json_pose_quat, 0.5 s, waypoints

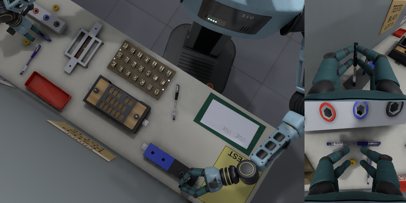R 293 -738 46, 0 1 -100, 29 96 1, 23, tips 19 -20 131, 19 20 131, -19 20 131, -19 -19 131. L 658 48 163, 52 -80 -32, -83 -55 2, 3, tips 19 11 130, 19 -9 130, -19 -10 130, -19 11 131. Base. Camera 525 -109 1186, -11 -4 -99, -32 95 -1
{"right": {"position": [0.293, -0.738, 0.046], "rotation": [0.001, -0.148, -0.989, -0.003], "gripper": 0.023, "thumb": [0.019, -0.020, 0.131], "index": [0.019, 0.020, 0.131], "middle": [-0.019, 0.020, 0.131], "ring": [-0.019, -0.019, 0.131]}, "left": {"position": [0.658, 0.048, 0.163], "rotation": [0.285, 0.717, -0.379, 0.510], "gripper": 0.003, "thumb": [0.019, 0.011, 0.130], "index": [0.019, -0.009, 0.130], "middle": [-0.019, -0.010, 0.130], "ring": [-0.019, 0.011, 0.131]}, "base": [0.000, 0.000, 0.000]}

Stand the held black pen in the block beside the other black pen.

{"right": {"position": [0.293, -0.737, 0.046], "thumb": [0.019, -0.019, 0.131]}, "left": {"position": [0.638, 0.078, 0.163], "rotation": [0.341, 0.634, -0.336, 0.608], "gripper": 0.000, "thumb": [0.019, 0.002, 0.127], "index": [0.019, 0.008, 0.122], "middle": [-0.019, 0.008, 0.121], "ring": [-0.019, -0.008, 0.121]}}
